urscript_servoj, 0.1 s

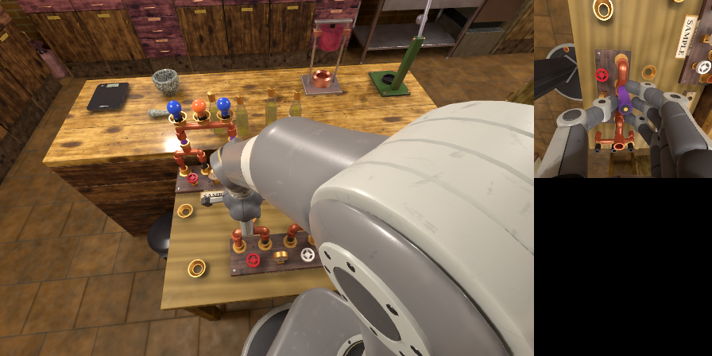R joints -86 17 -19 122 -7 46 13, 233 409 264, 5 2 -100, 79 61 5, 20, tips 0 -19 176, 30 12 176, 0 24 179, -30 12 177. Torso joints 843. Base. Head 32 55. Camera 1 195 921, 48 30 -82, 53 -85 0
servoj([-1.4986, 0.2975, -0.3377, 2.1373, -0.1160, 0.8051, 0.2330])
rq_move(221)
set_thumb([0.000, -0.019, 0.176])
set_index([0.030, 0.012, 0.176])
set_middle([0.000, 0.024, 0.179])
set_ring([-0.030, 0.012, 0.177])
set_torso([0.843])
set_base([0.000, 0.000, 0.0000])
set_head([0.5630, 0.9650])

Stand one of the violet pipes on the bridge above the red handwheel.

servoj([-1.4977, 0.2882, -0.3384, 2.1356, -0.1245, 0.8190, 0.2298])
rq_move(211)
set_thumb([0.000, -0.023, 0.176])
set_index([0.030, 0.017, 0.176])
set_middle([0.000, 0.028, 0.179])
set_ring([-0.030, 0.016, 0.177])
set_base([0.000, 0.000, 0.0005])
set_head([0.5611, 0.9649])
